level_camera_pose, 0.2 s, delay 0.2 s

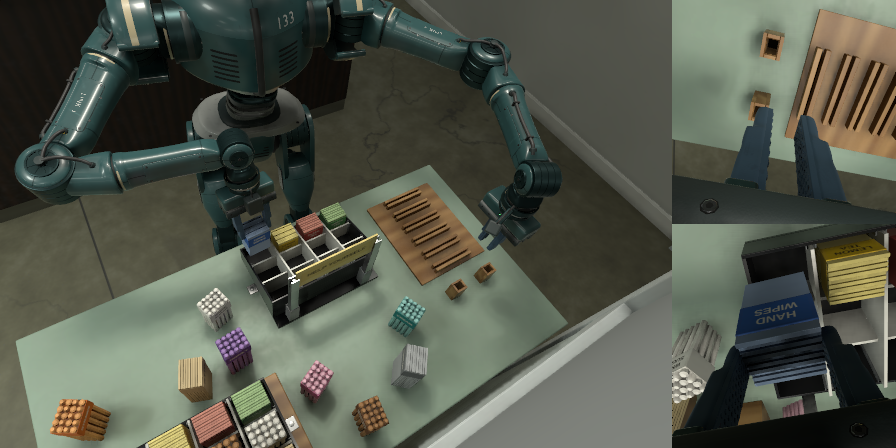R -99 788 493, 13 97 -20, 84 0 55, 52. L 411 736 461, 0 100 0, -51 0 86, 18. Base. Camera 957, 9 83 54, 99 -10 0
R475697373513597480584500555052 L603684365500600500449500586018 B500500500

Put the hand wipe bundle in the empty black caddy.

R476712374512597480586500551047
